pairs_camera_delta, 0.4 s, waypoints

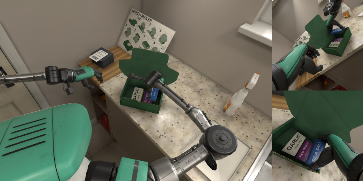R 85 3 908, 1 66 75, 26 -72 64, 96, tips 16 -13 122, 21 110 122, 4 108 124, -12 108 121, -28 102 104. L -205 -35 847, 24 43 87, -76 64 -10, 37, tips 15 -21 124, 21 -73 126, 3 -72 126, -13 -73 121, -27 -76 110. Base. Camera 1708, 5 -65 -76

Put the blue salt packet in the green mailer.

R: position x=-21 y=-3 z=+11 rotation rx=+0.4 ry=+0.0 rz=-0.1 grip=-2 thumb thumb_x=-2 thumb_y=+1 thumb_z=+0 index index_x=+0 index_y=-5 index_z=+2 middle middle_x=+1 middle_y=-3 middle_z=+1 ring ring_x=+1 ring_y=-4 ring_z=+1 little little_x=+0 little_y=+1 little_z=+0 | L: position x=+0 y=+0 z=+0 thumb thumb_x=+0 thumb_y=+1 thumb_z=+1 index index_x=+0 index_y=+0 index_z=+0 middle middle_x=+0 middle_y=+0 middle_z=+0 ring ring_x=+0 ring_y=+0 ring_z=+0 little little_x=+0 little_y=+0 little_z=+0 | base forward=+0 left=+0 turn_left=+0.0
